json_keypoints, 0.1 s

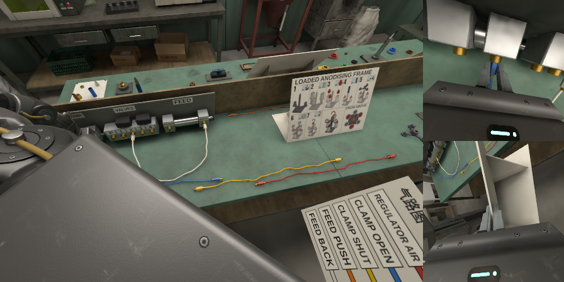R 330 -375 320, 6 62 -79, 53 -69 -50, 3. L 197 740 63, 18 17 -97, 70 -71 0, 16. Base. Head 33 55. Camera 111 39 737, 48 31 -82, 54 -84 0
{"right": {"points": [323.0, -448.5, 414.0, 324.2, -366.8, 325.4, 336.3, -382.4, 314.1]}, "left": {"points": [175.2, 719.0, 178.9, 209.1, 727.1, 62.6, 183.9, 752.6, 62.6]}, "base": [0.0, 0.0, 0.000], "head": [0.574, 0.961]}

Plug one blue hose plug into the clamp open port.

{"right": {"points": [322.8, -449.2, 414.4, 324.6, -368.1, 325.4, 335.2, -381.8, 315.4]}, "left": {"points": [174.5, 718.6, 178.8, 213.0, 721.8, 62.6, 178.3, 757.0, 62.5]}, "base": [0.1, 0.0, 0.000]}
